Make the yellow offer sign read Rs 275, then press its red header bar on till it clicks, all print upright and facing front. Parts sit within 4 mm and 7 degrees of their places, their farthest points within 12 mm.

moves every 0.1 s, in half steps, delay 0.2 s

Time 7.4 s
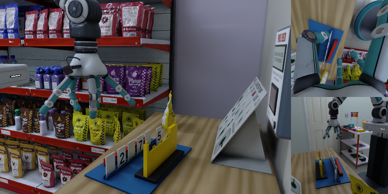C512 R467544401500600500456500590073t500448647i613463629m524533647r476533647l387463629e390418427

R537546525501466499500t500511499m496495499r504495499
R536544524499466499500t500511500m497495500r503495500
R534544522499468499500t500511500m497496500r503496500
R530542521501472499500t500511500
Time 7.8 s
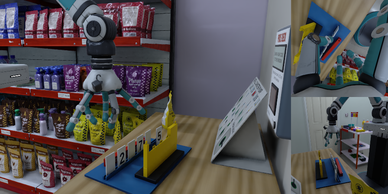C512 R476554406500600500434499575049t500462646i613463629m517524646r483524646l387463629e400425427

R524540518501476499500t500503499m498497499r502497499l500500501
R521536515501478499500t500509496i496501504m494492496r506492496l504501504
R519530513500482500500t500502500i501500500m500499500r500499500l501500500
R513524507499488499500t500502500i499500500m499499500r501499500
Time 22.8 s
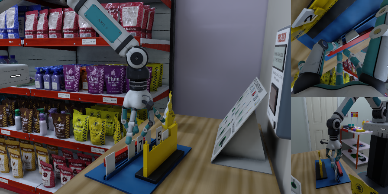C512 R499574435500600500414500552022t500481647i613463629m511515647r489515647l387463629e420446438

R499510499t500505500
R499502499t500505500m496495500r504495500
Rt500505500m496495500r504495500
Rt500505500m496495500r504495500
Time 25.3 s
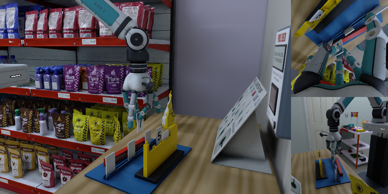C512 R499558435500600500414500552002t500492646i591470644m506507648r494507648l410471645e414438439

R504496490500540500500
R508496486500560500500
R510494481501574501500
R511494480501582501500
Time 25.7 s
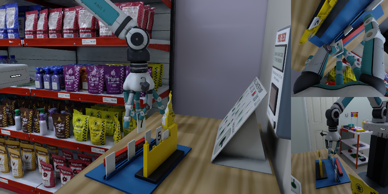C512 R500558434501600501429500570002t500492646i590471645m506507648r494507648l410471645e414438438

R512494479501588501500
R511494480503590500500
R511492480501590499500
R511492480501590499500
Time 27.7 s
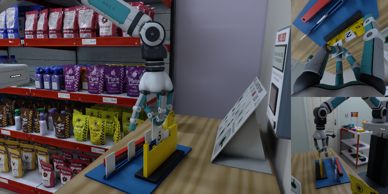C512 R513556416504600496586495449002t500492646i590471645m506507648r494507648l410471645e420447431

hold
hold
hold
R500498497i501500499m492493493r508493493l501500500
R503498494
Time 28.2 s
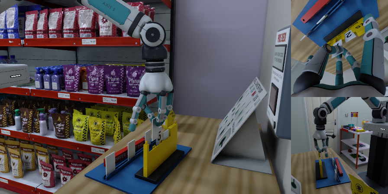C512 R513556416504600496586495449002t500492646i590471645m506507648r494507648l410471645e420447431

R507500493501502499500
R510502493i499500500m492492494
R507504493
R503506494r507491494
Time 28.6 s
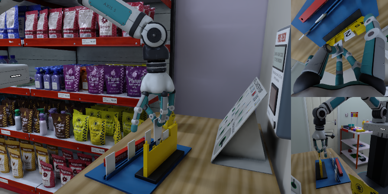C512 R515556415504600497585495448002t500493646i590471645m506508647r494508647l411471645e421449431

R501508496m493492494
R500510497r507492494
R499510499
R496510499
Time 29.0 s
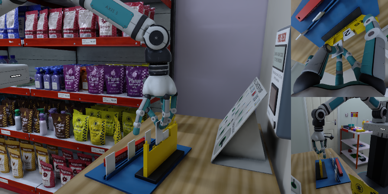C512 R516558414504600497585495448002t500492646i589471645m506508648r494508648l411471645e422451430

R496508499
R496508499
hold
hold
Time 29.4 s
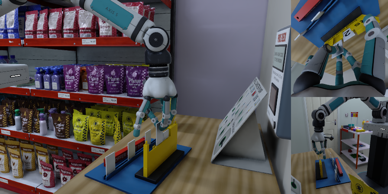C512 R516559414505600497585494448001t500493645i589471645m506507647r494507647l411471645e422452430

R496506499
R496502499
R496492499
R496482499
R496480499
R497486500
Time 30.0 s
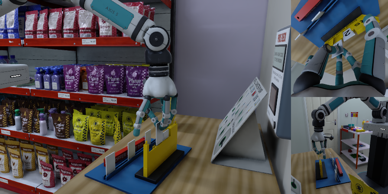C512 R516558414505600497585494448002t500492646i589471645m506507647r494507647l411471645e422452430

R497492500
hold
hold
Rt500505497m493492494r508492494
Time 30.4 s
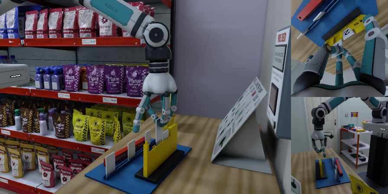C512 R516556414505600497585494448002t500492646i589471645m506507647r494507647l411471645e422450430

hold
R499500499
R499502499501500501500r506492495
R499506499
R499510499
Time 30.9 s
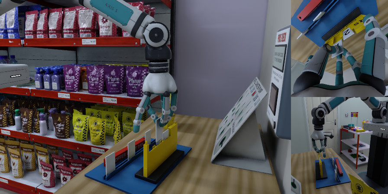C512 R516556414504600497585495448002t500492646i589471645m506507647r494507647l411471645e422451430

R499512499500498500500r507492494
R499514499
R497512497500500500500
R496506499
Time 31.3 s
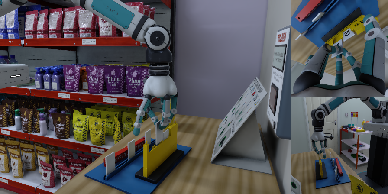C512 R516559414504600497586496449002t500492646i589471645m506507647r494507648l411471645e423452430

hold
R499498499
R499498499
hold
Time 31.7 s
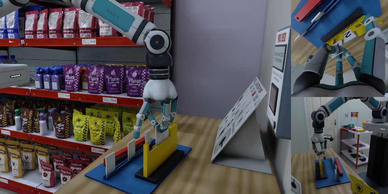C512 R516561414503600497586496449002t500492646i589471645m506507647r494507647l411471645e423453430

hold
R499502499
R499508499
R496520499
R496532499
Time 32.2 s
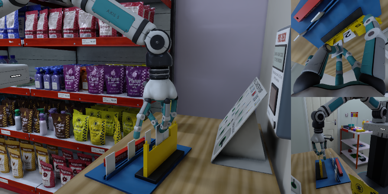C512 R516561414504600497586496449002t500492646i589471645m506507647r494507647l411471645e423453430

R496534499
R499526499t500504498m495494496r506494495
R499516499t500501500m498498499r502498499
Rt500499500m500501500r500501500
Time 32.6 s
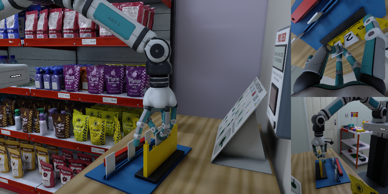C512 R516568414503600497586496449002t500492646i589471645m506507647r494507647l411471645e425457430

hold
Rt500499499m500501499r500500499
Rm500501499r499501499
Rt500497500i502499499m502502500r498502500l498499499
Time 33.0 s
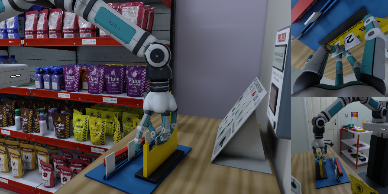C512 R516570414503600497586496449005t500490646i589471645m507508648r493508648l411471645e425458430

Rt500493501i509497495m503505500r496506500l491497495
Rt500492501i516495491m504507500r496507500l487496493
Ri516495490m503505499r497505499l483494490
R499492499i514496490l486495490
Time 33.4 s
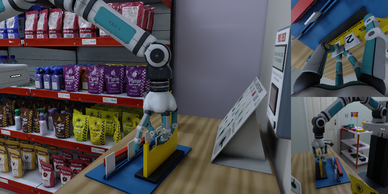C512 R516570414504600497586496449011t500487646i591470644m509510647r491510647l409470644e425458430

R497478500500498500500i509497493r500501500l490497492
R496462501500496500500i506498495m500501500l494498495
R497452506500484500500
R499448513500470500500
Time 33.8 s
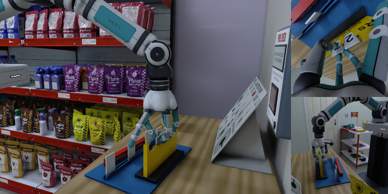C512 R516568414504600497586496449022t500481647i610465632m511515646r489515647l391465633e425457430

R499460524501452501500l500500499
R499474533501434501500
R500488537499422501500i500500499l499500499
R499494538499416501500l498499498
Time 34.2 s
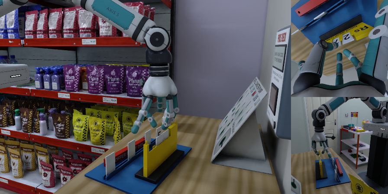C512 R516558418504600498595496470022t500481647i612464630m511515646r489515647l388464630e422451431

R498498540501414501500i501500499
R499498541501414501500i502499498l496499496
R499498541500414500500
R499498541500412500500i504499496
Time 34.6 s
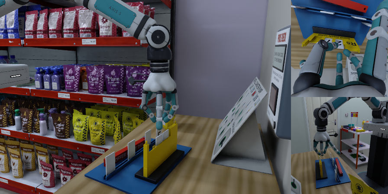C512 R517557426503600500595497531022t500481647i610464632m511515646r489515647l390464632e422451435

R499498541499412501500
R500498540499414501500i503499497
R499498541500414500500i503499497
R498498540500414500500
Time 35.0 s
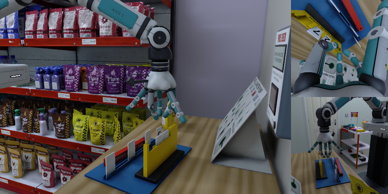C512 R517557436501600501555498583022t500481647i611464631m511515646r489515647l389464631e423451439

R498498540499414499500
R499498541499414499500
R499498541500414500500
R498500540500414500500
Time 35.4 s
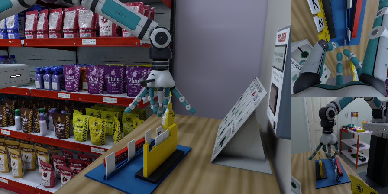C512 R517557445500600501493499600022t500481647i611464631m511515646r489515647l389464631e424452443

R499504535499422499500
R499512533499432499500
R497524523500450500500
R497538514500468500500
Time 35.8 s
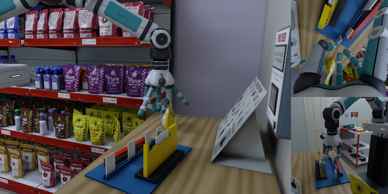C512 R517558454500600500435500576022t500481647i611464631m511515646r489515647l389464631e424453447

R497542506501484499500
R499536501
R497524497
R497510497
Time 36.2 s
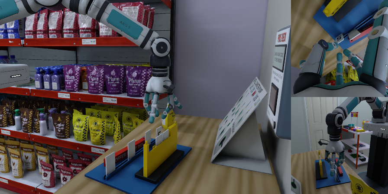C512 R518565458500600500416500555022t500481647i611464631m511515646r489515647l389464631e426458449

R497502497500500500500
R499500499
hold
hold
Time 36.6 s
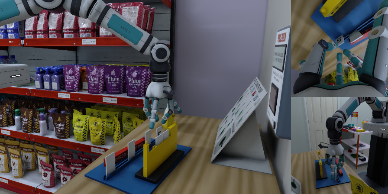C512 R518569458500600500416500555022t500481647i611464631m511515646r489515647l389464631e427460449

hold
R496500499
R496506499
R499518499
R499530499
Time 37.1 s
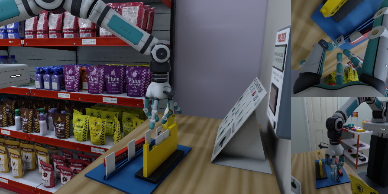C512 R518570458500600500416500555022t500481647i611464631m511515646r489515647l389464631e427460449

R497534500
R497532500500500497500t500502500i501499498m499499500r501498500l498499498
R499520499t500505500m497496500r503495500
R497510497t500505500r503495500
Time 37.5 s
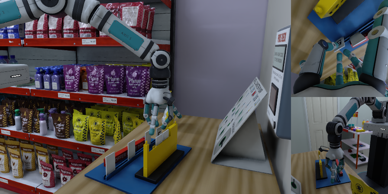C512 R517576458500600500416500555022t500481647i611464631m511515646r489515647l389464631e428464450

Rt500506500i503499497m497496500r504495500
R497500500t500505500m497496500r504495499
Rt500506500m497496500r504495499
Rt500506500m497496500r504495501
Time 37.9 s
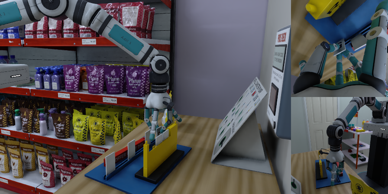C512 R518579458501600500416501555012t500487647i609464633m509512647r492511647l389464631e429465450

Rt500506500m496495500r505494502
Rt500500499m495494501r501499498
R497496497t500504497m497497498r505494496
R497494497t500508495i501500499m496495495r506493494l501500500
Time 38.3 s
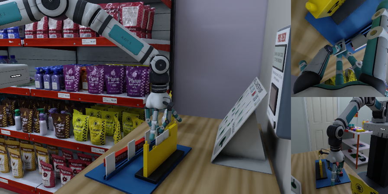C512 R518579458501600500416501555004t500492648i610464632m507509648r494508650l389464631e429465450

R499480499t500512494i498501502m494494493r508491494l504501503
R497464500t500511494i495502504m494493493r508490493l506502505
R497442500i494502505l505502504
R499426499i495502504l503501503
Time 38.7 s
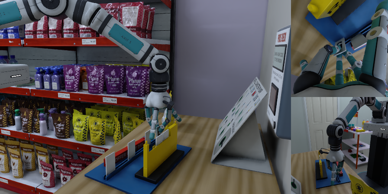C512 R518578458501600500416501555002t500492647i608465633m507508648r494507649l392465634e428464450

R497428497i494502504l502501501
R497440497i497501502
R499460499i497501502l502501501
R499478499i496501503l505502503
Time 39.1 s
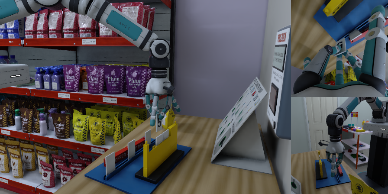C512 R518564458501600500416501555002t500493647i602467639m507508647r495507649l400467640e425456449

Rr507489493l506502504
Ri498501501l506502503
Ri502500499
hold
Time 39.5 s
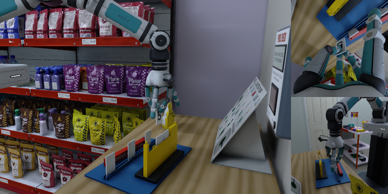C512 R518559458501600500416501555002t500493647i598468642m507508647r494507649l404469642e424454449

Rm494493495l503501501
R497496497500502500500
R496496493500508500500
R496496484500524500500
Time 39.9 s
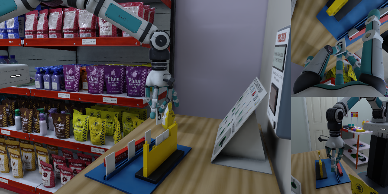C512 R518559458501600500416501555002t500493647i598468641m507508647r494507649l408471644e424454449

R493496473503540500500
R490494462503558500500
R488492455501572499500
R488492449501580499500
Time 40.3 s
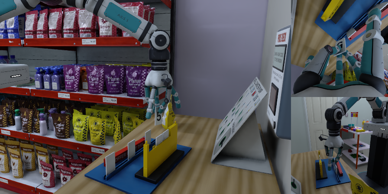C512 R517558455501600501427500569002t500493647i599468641m507508647r494507649l410471645e424453448

R487492448503586497500
R487494445503588497500t500509495r508488492
R487494445501586499500
R487492445501586499500
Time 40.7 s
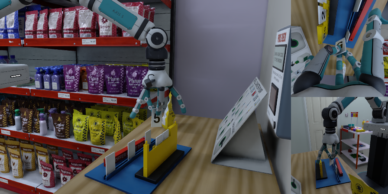C512 R515557444503600501479499598002t500493647i599468641m507508647r494507649l410471645e422448443

R485492446500586497500
R485492446500588497500
R485494446500588497500
R488492446500586497500
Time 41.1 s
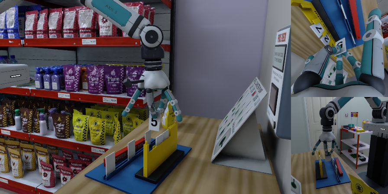C512 R512556433505600500543498590002t500493647i599468641m507508647r494507649l410471645e419445438

R487492448500586497500m494494496
R485492446497588497500
R487494448497588497500
R488494446499584499500
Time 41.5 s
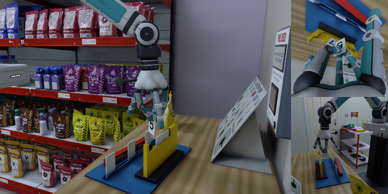C512 R510555421506600496590496544002t500493647i599468641m507508647r494507649l410471645e417442434

R488496449499580499500
R490500456497570497500
R491502466499556499500
R493502479499536501500
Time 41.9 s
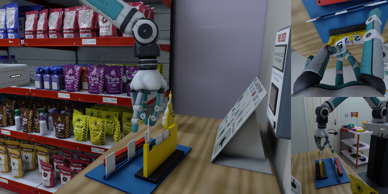C512 R507554409503600491598495481002t500493647i599468641m507508648r494507649l410471645e417443430

R496504487497518500500
R497502494499506499500
hold
hold
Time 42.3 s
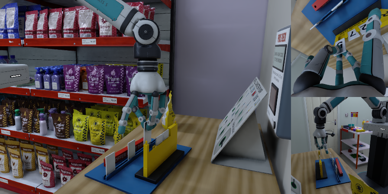C512 R506555404500599489588495453002t500493647i599468641m507508648r494507649l410471645e418444428

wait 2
R503498497501500499500r508487491
R504500496
R507502493503500500500
R510502493504500499500
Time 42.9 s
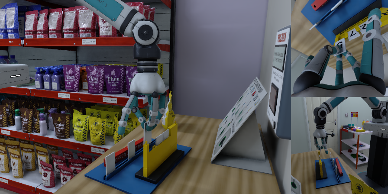C512 R507555404501599490588494453002t500493647i599468641m507508648r494507649l410471645e418444428

R507504493
R503506497
R500510500
R499512499
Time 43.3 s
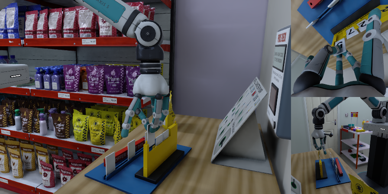C512 R509556403502600492588495453002t500493647i599468641m507508648r494507649l410471645e419447427

R499512499
R499508499
R499504499
R497502500
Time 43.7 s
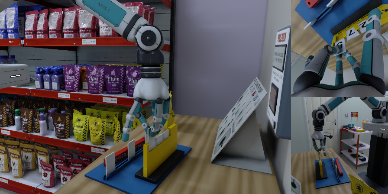C512 R509559403502600492588495453002t500493647i599468641m507508648r494507649l410471645e420448426

hold
hold
R497498497
hold
